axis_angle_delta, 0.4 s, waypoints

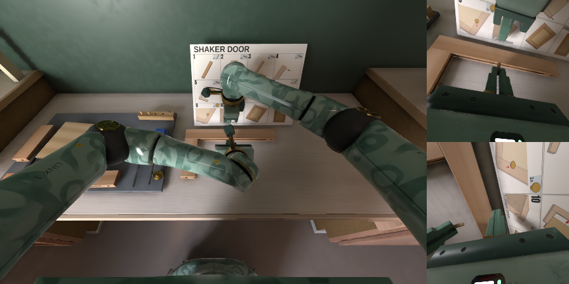R 626 -56 824, 21 1 -98, 98 0 21, 0. L 521 -59 812, 82 0 -57, 0 -100 0, 6. Base. Head 0 53. Camera 181 1 1270, 60 0 -80, 0 -100 0

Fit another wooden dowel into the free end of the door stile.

right position: 0.0 -0.1 0.0; rotation: 0.99 0.11 0.09 0.1; gripper: 0.0
left position: 0.0 -0.1 0.0; rotation: 0.94 0.05 0.32 0.1; gripper: 0.0
base: 0.0 -10.1 0.0
head: -0.1 0.0
